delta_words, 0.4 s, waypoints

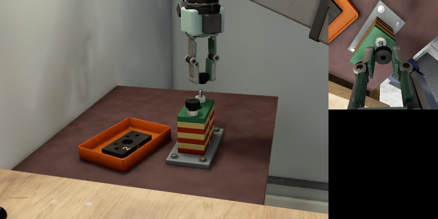R 71 249 832, 0 100 1, 92 0 40, 25. Base. Camera 399, -1 36 93, 100 3 0

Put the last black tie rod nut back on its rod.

R left 4 down 9 near 1 ccw 4 close 7 B500500500
